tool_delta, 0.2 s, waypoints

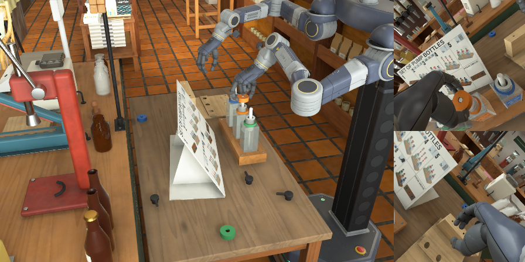R 39 635 1575, 0 100 0, -89 0 -46, 23, tips 15 28 124, 24 66 125, 7 66 125, -10 40 66, -21 39 59. L 170 651 1325, 0 100 3, 98 0 21, 39, tips 15 -21 124, 24 -74 126, 7 -74 125, -10 -42 56, -22 -42 51. Base. Camera 861, -1 52 85, 100 2 0

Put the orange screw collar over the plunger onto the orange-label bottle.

R500500500500500500499t500500500i500499500m500500500r500500500l501501500 L500499506500500500485t501483496i499509499m500508498r500500500l501501501 B500500500
